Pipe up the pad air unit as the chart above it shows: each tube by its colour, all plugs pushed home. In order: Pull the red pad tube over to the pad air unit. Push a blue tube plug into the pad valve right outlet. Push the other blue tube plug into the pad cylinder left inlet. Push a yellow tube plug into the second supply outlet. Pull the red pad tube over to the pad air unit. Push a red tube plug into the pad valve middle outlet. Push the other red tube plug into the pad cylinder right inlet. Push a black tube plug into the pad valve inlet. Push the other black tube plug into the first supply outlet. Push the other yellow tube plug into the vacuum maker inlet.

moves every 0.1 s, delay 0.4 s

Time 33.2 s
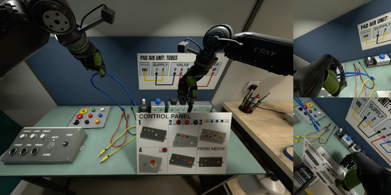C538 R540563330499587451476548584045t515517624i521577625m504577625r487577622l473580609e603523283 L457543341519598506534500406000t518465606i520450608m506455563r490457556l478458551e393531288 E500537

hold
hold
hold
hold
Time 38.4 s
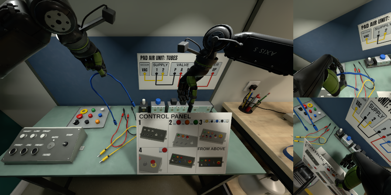C537 R540563330499587451476548584045t515517624i521577625m504577625r487577622l473580609e604523284 L458543343519598507536500407000t518465606i520450608m506455563r490457556l478458551e395529289 E500537

L504497511
L500498501501498500500
hold
hold
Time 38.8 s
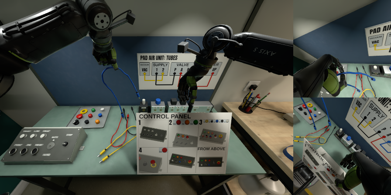C538 R540563330499587450476548584045t515517624i521577625m504577625r487577622l473580609e603523283 L464543359513599508556499417000t518465606i520450608m506455563r490457556l478458551e410521295 E500537

hold
hold
hold
L499500499
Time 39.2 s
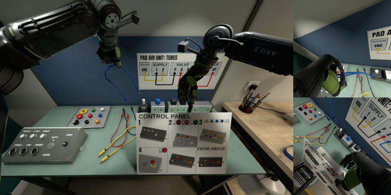C538 R540563329499587451476548584045t515517624i521577625m504577625r487577622l473580609e603523283 L465542362512599509561500421000t518465606i520450608m506455563r490457556l478458551e414520296 E500537

hold
hold
hold
hold
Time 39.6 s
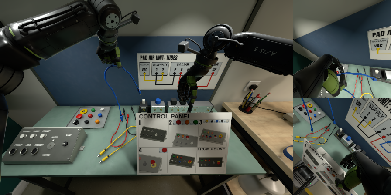C538 R540563330499587450476548584045t515517624i521577625m504577625r487577622l473580609e603523283 L465542362512599509561500421000t518465606i520450608m506455563r490457556l478458551e414520296 E500537

hold
hold
B500496500
B499490499
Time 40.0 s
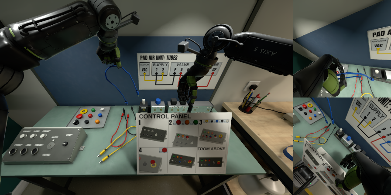C538 R540563330499587451476548584045t515517624i521577625m504577625r487577622l473580609e603523283 L465543362512599509561500421000t518465606i520450608m506455563r490457556l478458551e414520296 E500537

B497482498
B496474497
B495466496
B494459495
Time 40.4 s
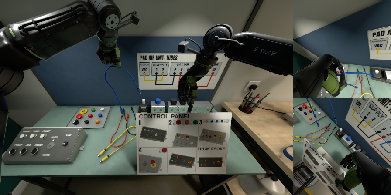C538 R540563330499587451476548584045t515517624i521577625m504577625r487577622l473580609e604523283 L465543362512599509561500421000t518465606i520450608m506455563r490457556l478458551e414520296 E500537

B493454495
B493449495
B493446494
B492442493
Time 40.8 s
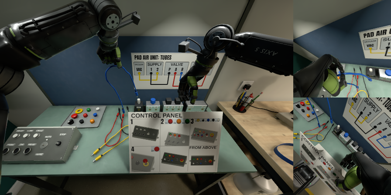C538 R541563329500587451476548584045t515517624i521577625m504577625r487577622l473580609e605523283 L465543362512599509561500421000t518465606i520450608m506455563r490457556l478458551e415520296 E500537

B491441493
B491439494
B491439494
B492442493
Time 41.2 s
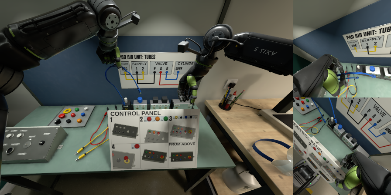C538 R540563330500587451476548584045t515517624i521577625m504577625r487577622l473580609e604523283 L465543362512599509561500421000t518465606i520450608m506455563r490457556l478458551e414520296 E500537

B492444493
B492447494
B493452495
B494457496
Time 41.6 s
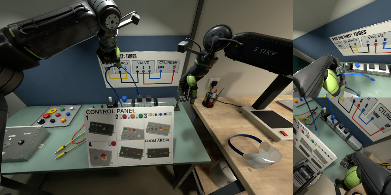C538 R540563330499587451476548584045t515517624i521577625m504577625r487577622l473580609e603523283 L465543362512599509561500421000t518465606i520450608m506455563r490457556l478458551e413520296 E500537

B495463496
B496470497
B497477497
B498485498
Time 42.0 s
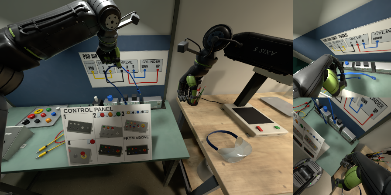C538 R539563330499587450476548584045t515517624i521577625m504577625r487577622l473580609e602523283 L464543362512599509561500421000t518465606i520450608m506455563r490457556l478458551e413520296 E500537

B499493499
hold
hold
hold
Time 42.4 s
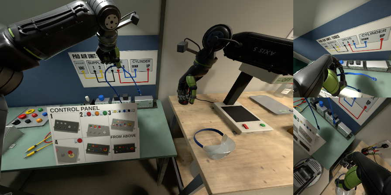C537 R539563330499587451476548584045t515517624i521577625m504577625r487577622l473580609e602523284 L464543362512599509561500421000t518465606i520450608m506455563r490457556l478458551e412520296 E500537

hold
hold
hold
hold
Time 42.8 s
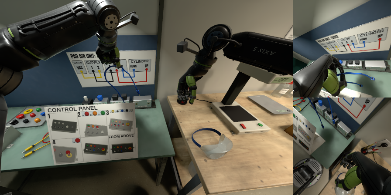C538 R539563330499587450476548584045t515517624i521577625m504577625r487577622l473580609e603523284 L464543362512599509561500421000t518465606i520450608m506455563r490457556l478458551e413520296 E500537

hold
hold
hold
hold
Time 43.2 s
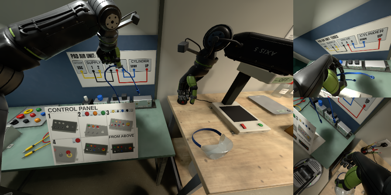C538 R540563330499587451476548584045t515517624i521577625m504577625r487577622l473580609e603523283 L465543362512599509561500421000t518465606i520450608m506455563r490457556l478458551e414520296 E500537

hold
hold
hold
hold
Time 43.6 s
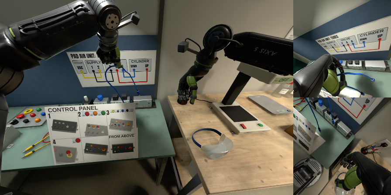C538 R540563330499587451476548584045t515517624i521577625m504577625r487577622l473580609e603523283 L465543362512599509561500421000t518465606i520450608m506455563r490457556l478458551e414520296 E500537

hold
hold
hold
hold
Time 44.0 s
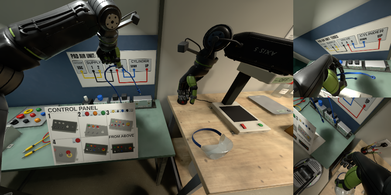C538 R540563330499587451476548584045t515517624i521577625m504577625r487577622l473580609e603523283 L465543362512599509561500421000t518465606i520450608m506455563r490457556l478458551e414520296 E500537

hold
hold
hold
hold
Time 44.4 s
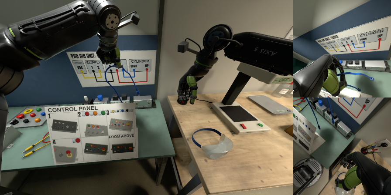C538 R540563330499587451476548584045t515517624i521577625m504577625r487577622l473580609e603523283 L465543362512599509561500421000t518465606i520450608m506455563r490457556l478458551e414520296 E500537

hold
hold
L501502504
L503507511500499500500
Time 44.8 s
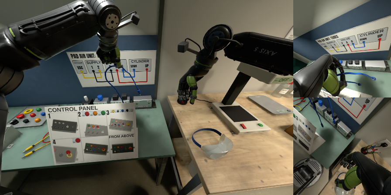C538 R540563330499587451476548584045t515517624i521577625m504577625r487577622l473580609e603523283 L465543362512599509561500421000t518465606i520450608m506455563r490457556l478458551e414520296 E500537

L505514521
L508519527500499500500
L511522527500498499500
L513525521499498499500
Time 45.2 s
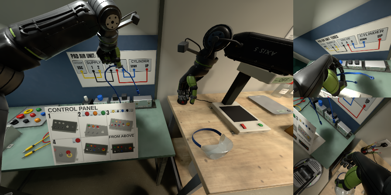C538 R540563330499587451476548584045t515517624i521577625m504577625r487577622l473580609e603523283 L465543363512599509561500421000t518465606i520450608m506455563r490457556l478458551e414520297 E500537

L518528511497499498500
L522530500495500496500
L524531494494500496500e514513508
L525532491494500496500e513513507
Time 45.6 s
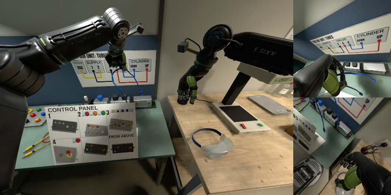C538 R540563330499587451476548584045t515517624i521577625m504577625r487577622l473580609e603523283 L469551374512599508563499422000t518465606i520450608m506455563r490457556l478458551e422525301 E500537

L525533490494500496500e512516507
L526533490493500495500e515518508
L526533491493500495500e516518507
L525533490493501496500
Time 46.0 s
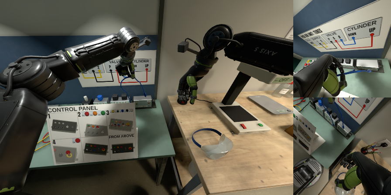C538 R540563329499587451476548584045t515517624i521577625m504577625r487577622l473580609e603523283 L478565376516599501563490423000t518465606i520450608m506455563r490457556l478458551e428531306 E500537

L523533487494502497500
L521533485495502497500
L519533481497504498500
L516533478499506499500
